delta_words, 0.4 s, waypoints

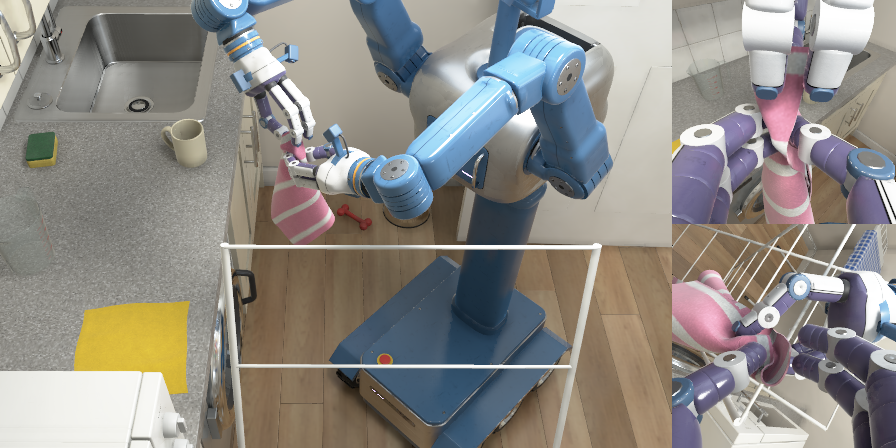R -65 811 890, 49 70 -51, 53 -71 -46, 19, tips 0 -21 143, 12 18 145, -12 13 146. L -61 855 883, -67 38 64, 69 1 73, 0, tips 0 8 146, 12 -5 147, -12 -4 147. Camera 1304, 0 76 66, 100 0 0

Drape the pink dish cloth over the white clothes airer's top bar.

R up 1 tipaway 0 open 45t500474502i500518501m500522501 L away 1 tipaway 0 open 1t500466477i500527483m500527484
